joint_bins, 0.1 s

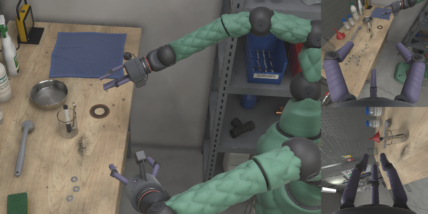R joints 7 0 70 53 109 20 101, 746 -181 1120, 89 34 -32, -9 -55 -83, 33. L joints 28 30 -13 76 47 85 102, 600 335 1288, 37 -82 -43, -75 -54 37, 102. Torso joints 251. Camera 508 1101 2308, 2 -70 -71, -100 -6 3

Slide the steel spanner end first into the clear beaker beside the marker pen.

done
